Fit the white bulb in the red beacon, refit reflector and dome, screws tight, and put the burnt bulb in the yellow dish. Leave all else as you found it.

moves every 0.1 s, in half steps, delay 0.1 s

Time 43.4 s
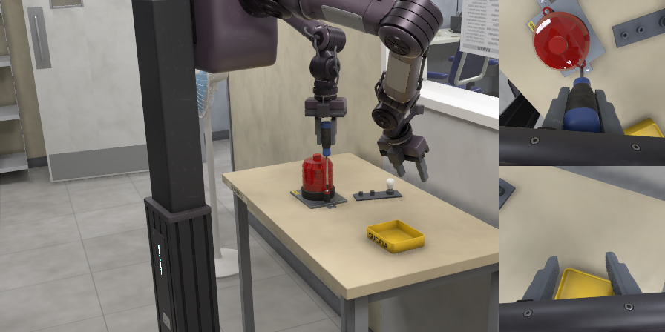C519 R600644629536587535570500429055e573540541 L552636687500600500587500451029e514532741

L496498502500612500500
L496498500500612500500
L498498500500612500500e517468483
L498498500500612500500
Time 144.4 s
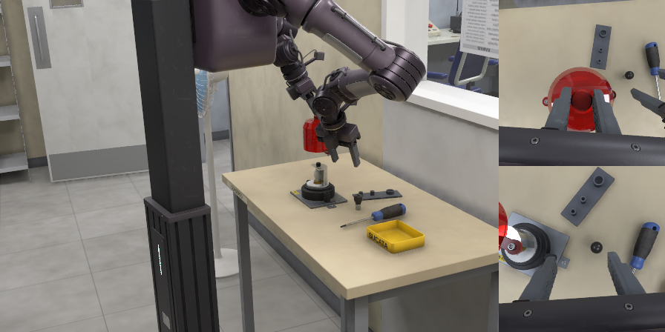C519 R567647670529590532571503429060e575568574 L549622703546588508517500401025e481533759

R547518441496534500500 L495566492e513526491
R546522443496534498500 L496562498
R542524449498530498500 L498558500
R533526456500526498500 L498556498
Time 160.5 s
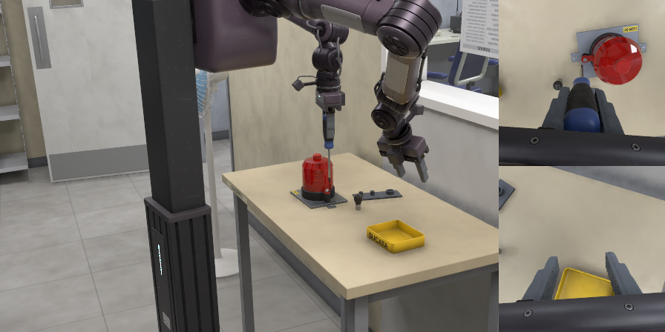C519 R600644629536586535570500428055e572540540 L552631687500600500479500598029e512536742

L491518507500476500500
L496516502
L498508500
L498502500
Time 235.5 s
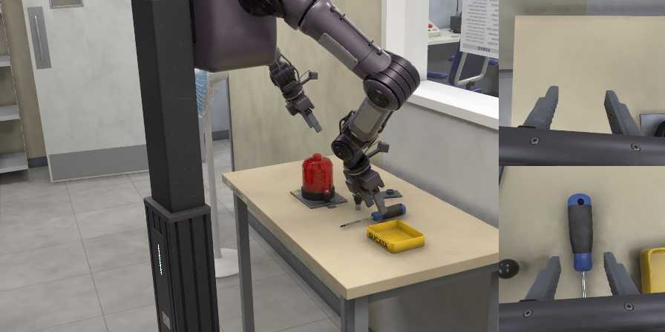C519 R582672653539590518541501409052e572572571 L552644761549586513525500403055e462532762

R475438514504470496500
R468448522506466494500
R464462525507464492500
R462474527507464492500
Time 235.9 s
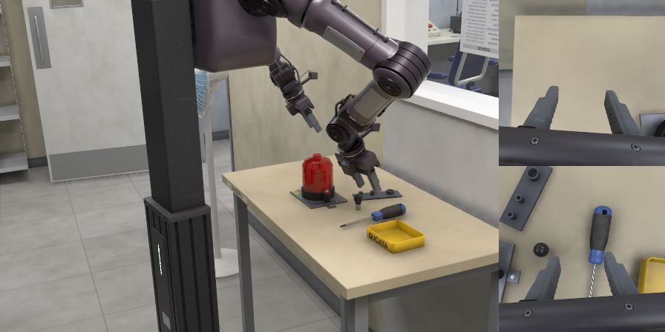C519 R575659658536587533564502423052e577563566 L552644761549586513525500403055e462532762

R464484527507466490500
R466500528509468491500
R472512526507472490500
R485518519505480492500
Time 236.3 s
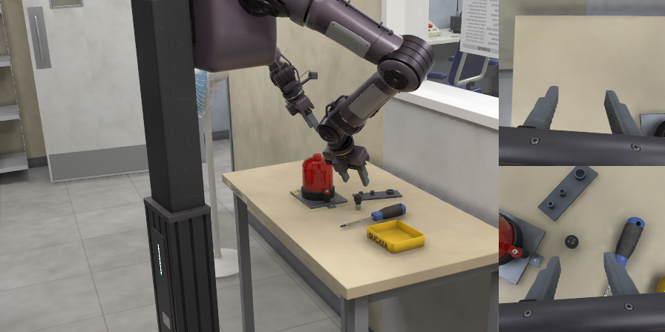C519 R569658664533584544579501439052e578562569 L552644761549586513525500403055e462532762

R493520510504488496500
R498512502
hold
hold
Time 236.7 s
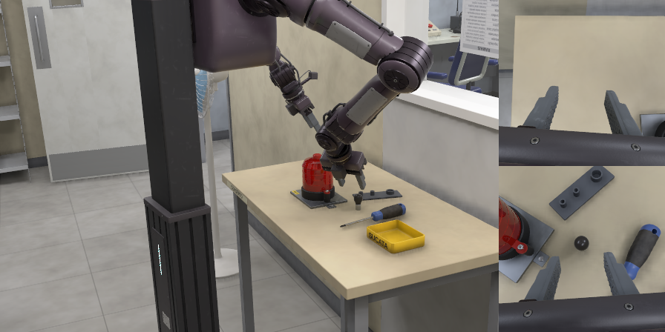C519 R567661666532582548584500445052e579563572 L552644761549586513525500403055e462532762

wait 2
R504510504
R507522511
R511532519500498500500
R514542523
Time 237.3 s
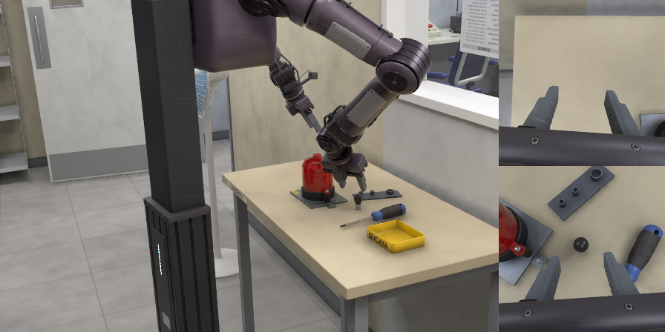C519 R568664668531582548584500445052e578565576 L552644761549586513525500403055e462532762

R514542525
R514536521
R511528515
R507520511
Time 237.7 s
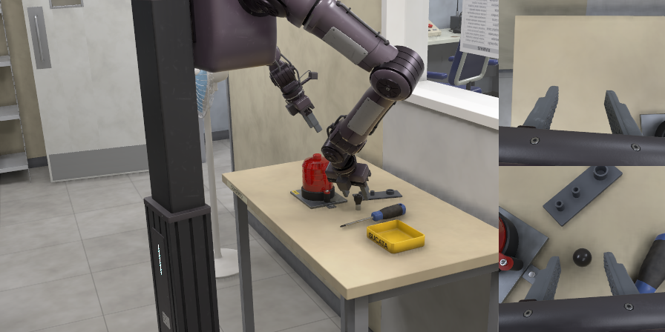C519 R572673674531582548584500446052e576570582 L552644761549586513525500403055e462532762

R504510504
hold
hold
R500498496500500500469
hold
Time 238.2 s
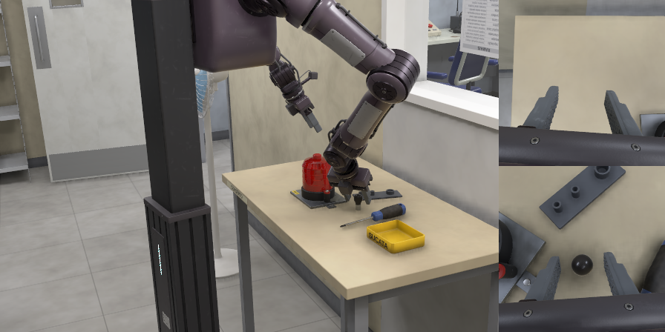C519 R573676675531582548584500446052e575571583 L552644761549586513525500403055e462532762

hold
hold
hold
R498500498
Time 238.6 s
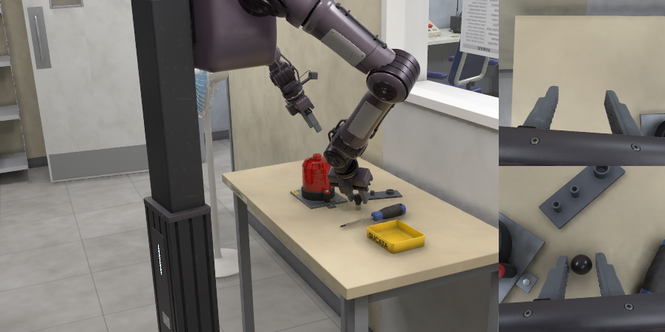C519 R573676675531582548584500446025e575571583 L552644761549586513525500403055e462532762

R498498498
R498488498
R500474496
R503460488498504502500
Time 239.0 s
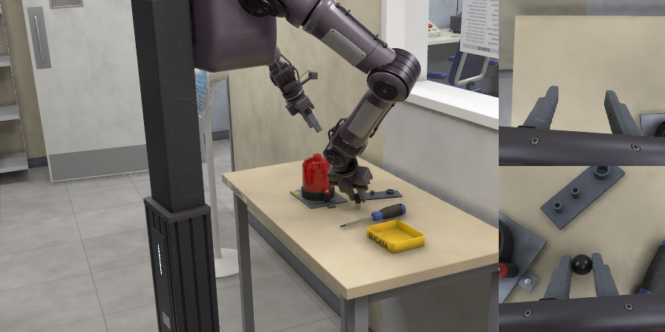C519 R573674675531582548584500446024e576570583 L552644761549586513525500403055e462532762

R506452474495508508500
R510452445493516514500
R516456417491524517500
R521464403489526519500
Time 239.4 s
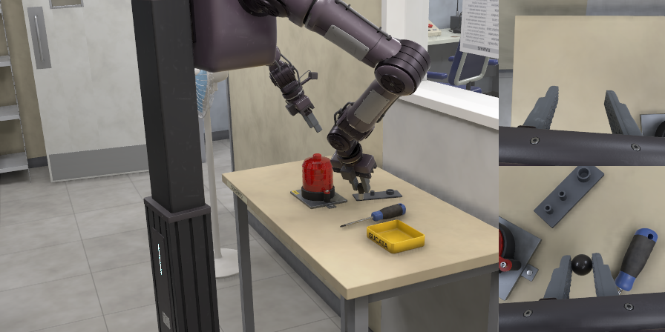C519 R575663664529587540577504436024e578563570 L552644761549586512525500403055e462532762

R522472399487528519500
R520480397485528517500e498464446
R520484397485528517500
R522488397485530517500
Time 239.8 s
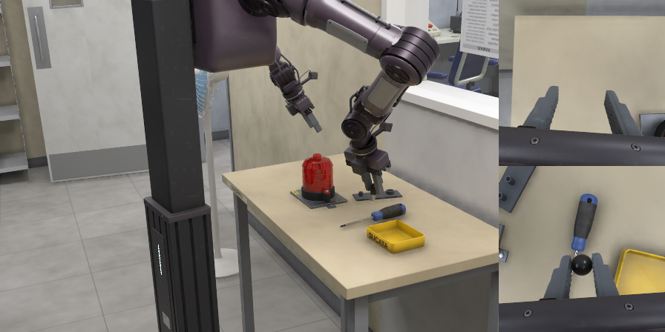C519 R579658644524593527563506423024e578557559 L552644761549586513525500403055e462532762

R522494399485530515500
R519500405485528513500
R516506415487524511500
R512514443490518505500
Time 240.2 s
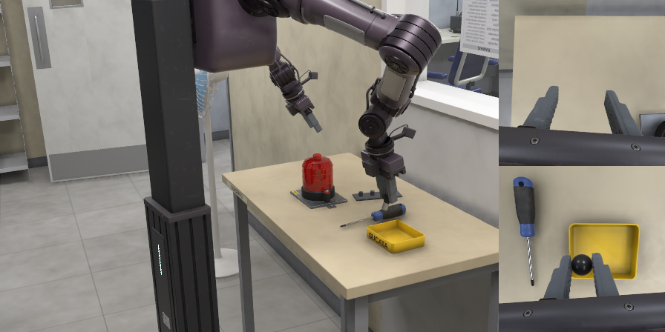C519 R585657621517598511542502409024e574549547 L552644761549586513525500403055e462532762

R506516468494510504500
R501510488498504502500
hold
hold
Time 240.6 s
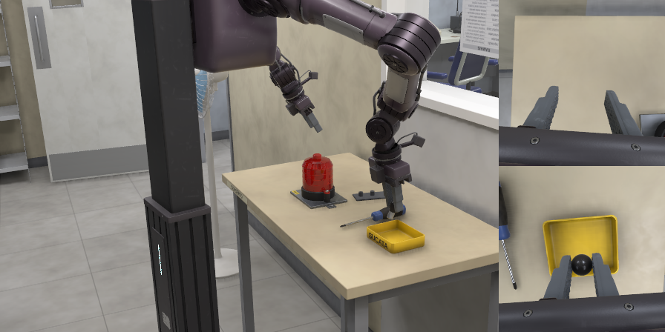C519 R586660617516598507538500407024e574549547 L552644761549586513525500403055e462532762

hold
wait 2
R498500502
hold
hold
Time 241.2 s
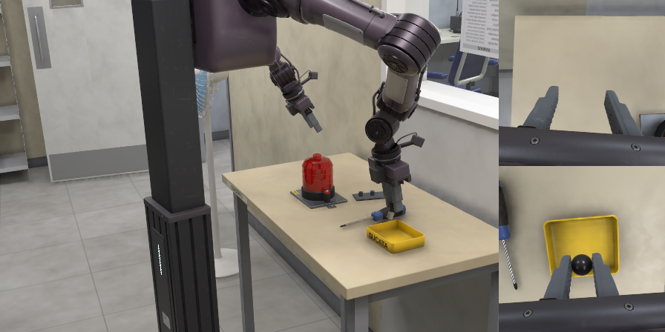C519 R585660617516598507538501407024e574549547 L552644761549586513525500403055e462532762

hold
R496510496
R492524495498500500500
R488538493
R486546493
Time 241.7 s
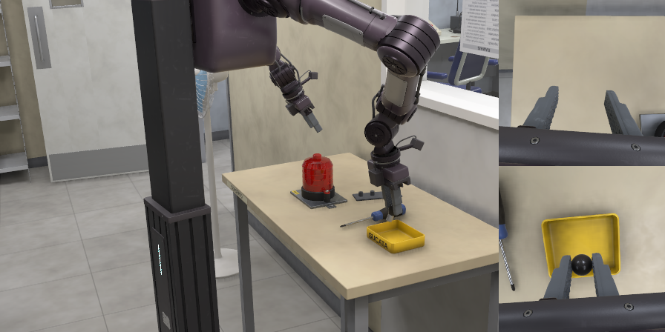C519 R585663617516598506538500407024e574552549 L552644761549586513525500403055e462532762

R490544495
R496536498
R498530498
R502524500
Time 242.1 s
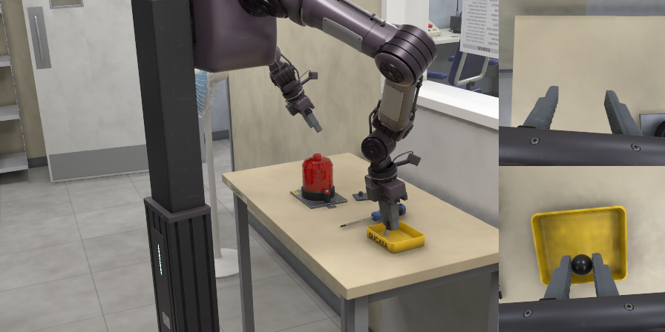C519 R583673616516598506538499407024e573556551 L552644761549586513525500403055e462532762

R510518505
R516512505
R516516505
R514518505e508508523
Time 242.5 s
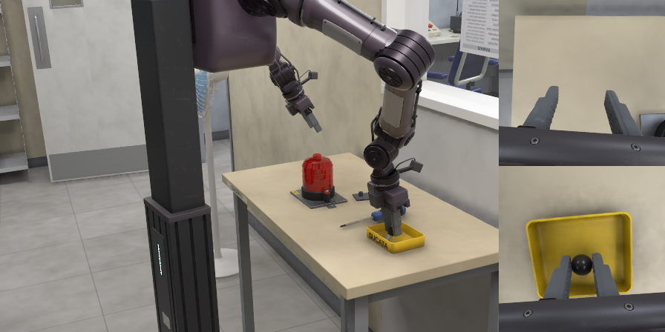C519 R586677617516598506538500407024e574558554 L552644761549586513525500403055e462532762

R512518503
R510514503500500500514
R504508500
hold
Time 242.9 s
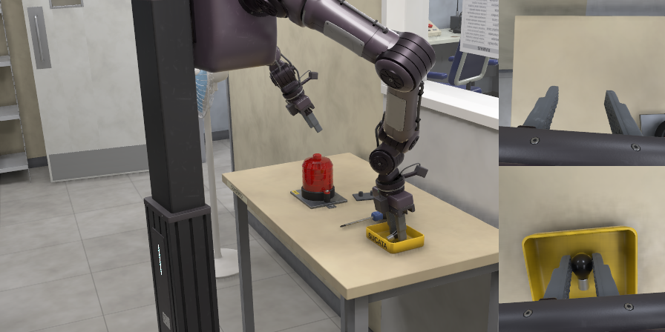C519 R589680618516599506538500407024e575559557 L552644761549586513525500403055e462532762

hold
hold
hold
hold
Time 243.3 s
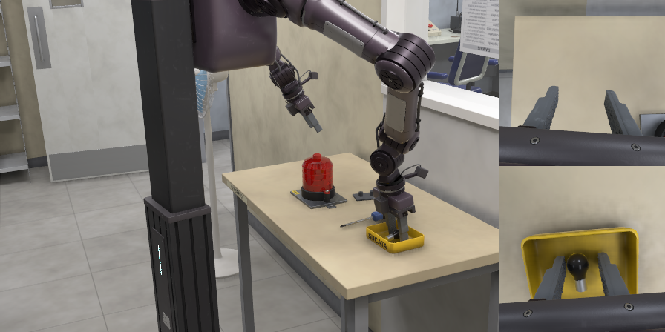C519 R589680618516599506538500407038e575559557 L552644761549586513525500403055e462532762

hold
hold
hold
hold
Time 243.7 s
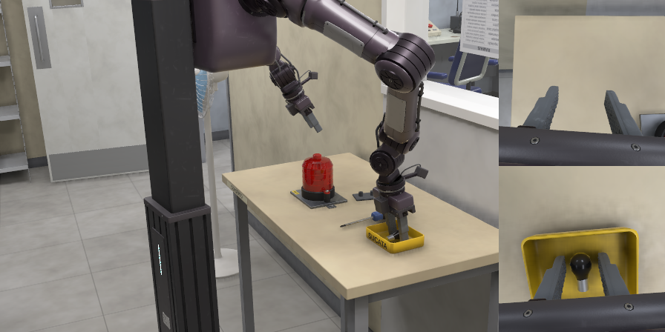C519 R589680618516599506538500407038e575559557 L552644761549586513525500403055e462532762

hold
R500488498
R500472498
R498452500
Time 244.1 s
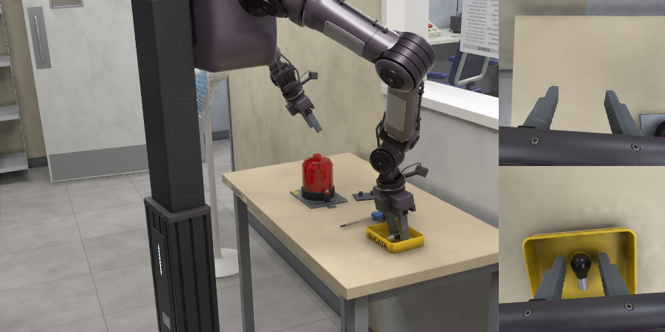C519 R589677618516598506538500407038e575558556 L552644761549586513525500403055e462532762

R498436498500498498517
R504428504504492494500
R507432509509484491500
R515440515513478485500
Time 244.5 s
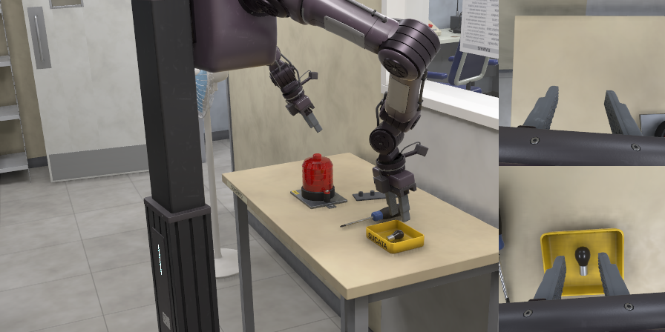C519 R589665619519598509542501409038e575552551 L552644761549586513525500403055e462532762

R521448520515476481500
R522454524513474481500
R524454526514474479500
R526454526514478479500
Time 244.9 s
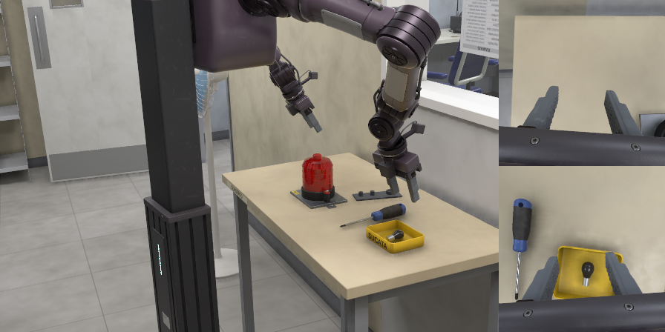C519 R595652625530592526561502421055e572544542 L552644761549586513525500403055e462532762

R524458522511480483500
R517466517507486486500
R509474513505492492500
R506486504502496496500
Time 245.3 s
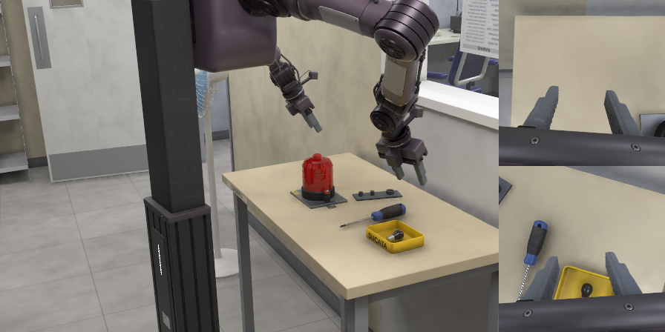C519 R599645629536587534569500428055e571542540 L552644761549586513525500403055e462532762

R502496500
hold
hold
hold
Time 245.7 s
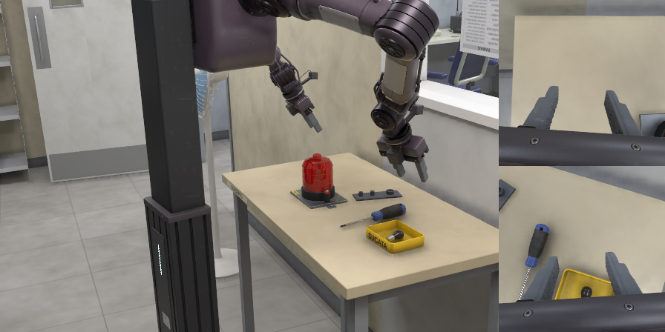C519 R600644629536586535570500428055e571541539 L552644761549586513525500403055e462532762

hold
hold
hold
hold
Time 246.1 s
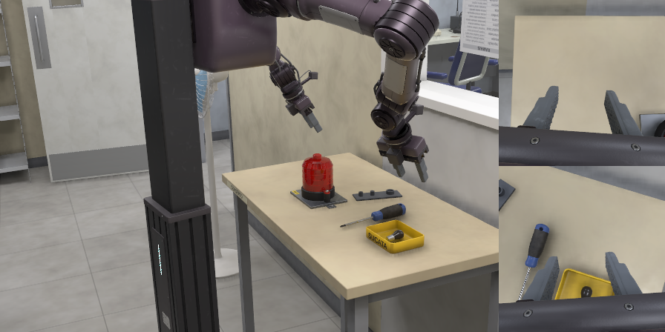C519 R600644629536586535570500428055e571541539 L552644761549586513525500403055e462532762

hold
hold
hold
hold
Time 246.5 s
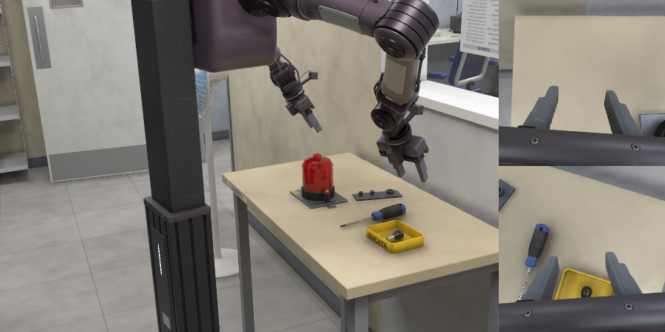C519 R600644629536586535570500428055e571541539 L552644761549586513525500403055e462532762

done
